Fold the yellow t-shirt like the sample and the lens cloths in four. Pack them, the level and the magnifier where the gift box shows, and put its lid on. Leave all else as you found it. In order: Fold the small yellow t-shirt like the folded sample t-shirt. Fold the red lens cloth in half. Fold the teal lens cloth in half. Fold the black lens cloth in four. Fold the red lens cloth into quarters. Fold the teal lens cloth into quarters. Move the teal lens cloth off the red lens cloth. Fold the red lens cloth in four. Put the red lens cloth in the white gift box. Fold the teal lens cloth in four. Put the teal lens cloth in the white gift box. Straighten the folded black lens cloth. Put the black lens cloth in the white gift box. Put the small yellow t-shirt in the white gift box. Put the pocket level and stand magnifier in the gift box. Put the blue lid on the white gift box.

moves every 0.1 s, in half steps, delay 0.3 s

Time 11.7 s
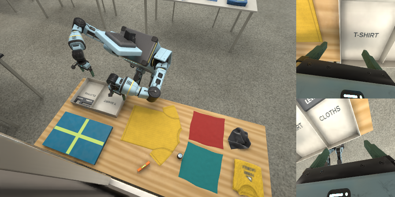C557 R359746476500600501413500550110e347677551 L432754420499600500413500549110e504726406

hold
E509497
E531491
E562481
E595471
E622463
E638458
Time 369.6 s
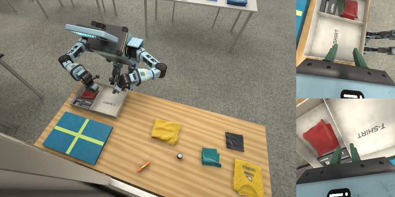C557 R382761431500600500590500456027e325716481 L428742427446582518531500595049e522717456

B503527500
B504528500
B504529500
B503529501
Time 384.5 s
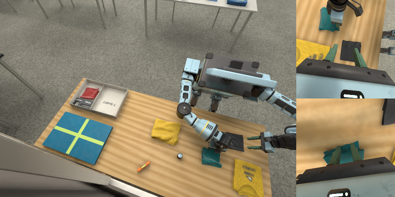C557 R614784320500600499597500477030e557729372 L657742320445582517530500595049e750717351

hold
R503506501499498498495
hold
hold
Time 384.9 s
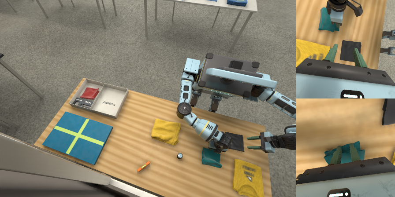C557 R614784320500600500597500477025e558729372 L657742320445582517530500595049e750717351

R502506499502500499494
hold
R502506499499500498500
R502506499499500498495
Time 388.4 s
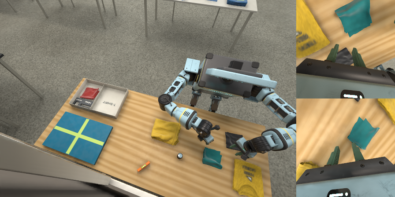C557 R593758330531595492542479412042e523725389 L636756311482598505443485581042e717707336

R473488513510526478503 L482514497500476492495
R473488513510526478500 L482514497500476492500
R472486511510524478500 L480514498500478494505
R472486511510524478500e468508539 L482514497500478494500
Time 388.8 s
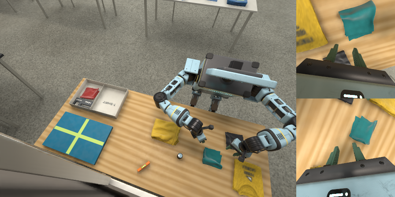C557 R588756332543590492524480405042e518728394 L633758311486599503430488570045e714707335

R474486510509526476500 L482514497500476492500
R472488511509526476500 L482514497500476492500e468494497
R472488511510524478504 L482514497500478494500e470492499
R472486511510524478500 L482514497500478494500
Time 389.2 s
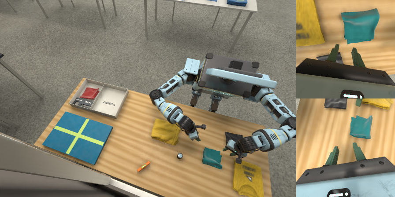C557 R582753335556582488502485401045e511731403 L629762310491600501418492557040e707707334

R474488510508524479500 L483514499500478494500
R478488509507520483500 L485512500500482494500
R485492505507514487500 L489508499499486496500
R492496502502508493500 L496504499499492498500
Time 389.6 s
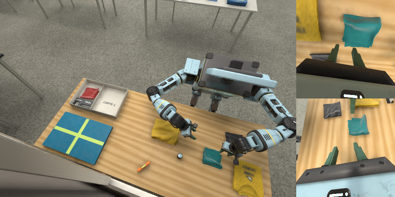C557 R576750337567571481478495403049e503734415 L625765309497600500408498539040e699706333

hold
hold
hold
L495510497
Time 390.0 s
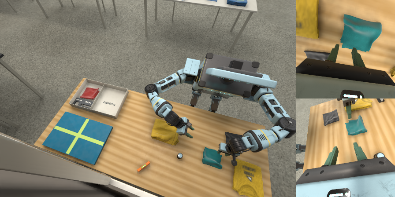C557 R573748338571567476469500405049e502734418 L623766309500600500405500531040e696707333

L491522497
L487536498
L484544497
L486540496
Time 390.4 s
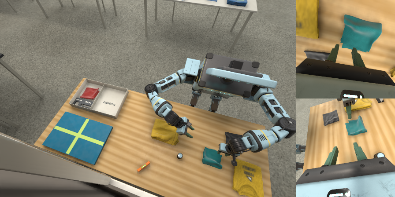C557 R573748338571567476469499405049e502734418 L622767309500600500405500531040e696707333

L491528497
L495514497
hold
hold
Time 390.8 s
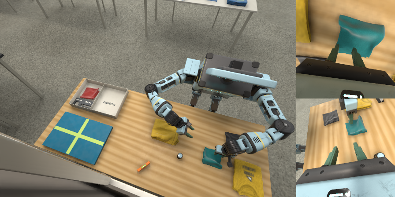C557 R573748338571567476469499405049e502734418 L619776308500600500405500531040e692712332

hold
L500504500
L500510500
L503518501
L501520502
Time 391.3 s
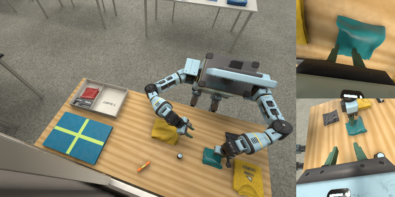C557 R573748338571567476469499405049e502734418 L619777308500600500405500531040e691713332

L500518500e500504500
L500512500
L500506500
hold
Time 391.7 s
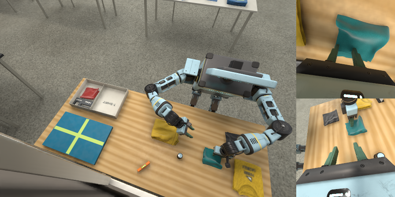C557 R573748338571567476469499405049e502734418 L619781308500600500405500531040e691715332

hold
hold
L502502499500502500490
L502502499500502500490
hold
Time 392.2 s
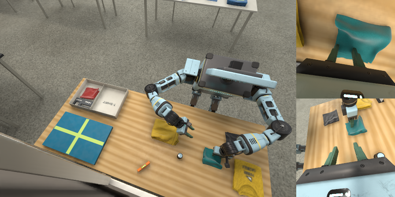C557 R573748338571567476469499405049e502735418 L619782308500600500405500531040e691715332

hold
L500502500500500500494
hold
hold
hold
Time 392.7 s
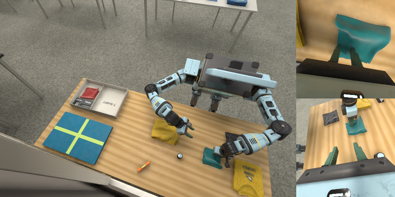C557 R573748338571567476469499405049e502735418 L619782308500600500405500532031e691715332

L500502500503500501493
hold
L500504500500500500500
hold
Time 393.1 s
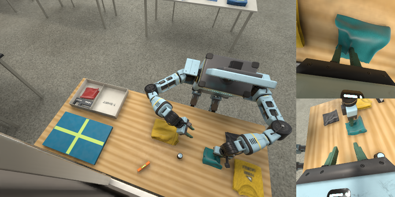C557 R573748338571567476469499405049e502735418 L619782308500600500405500532025e691715332

hold
L500502500500500500493
hold
hold
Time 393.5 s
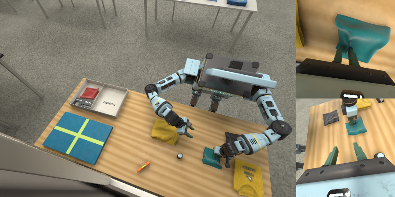C557 R573748338571567476469499405049e502735418 L619782308500600500405500532018e692715332

hold
L500502500500500500496
hold
L500504500
hold
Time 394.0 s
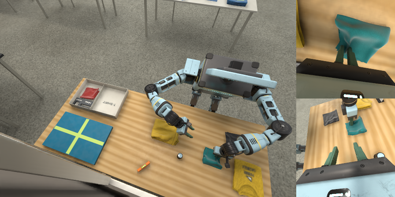C557 R573748338571567476469499405049e502735418 L619782308500600500405500532012e692715332

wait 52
L500494500
L499482498
L499470496500500500495
L498460494
L498456492
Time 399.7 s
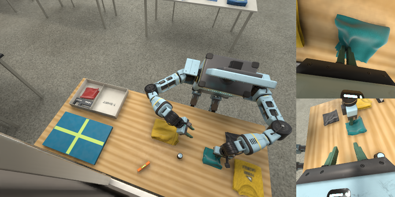C557 R573748338571567476469499405049e502735418 L619781308500600500405500532006e691715332

L497456490e494476502
L496458489e491474505
L496458487
L497468490
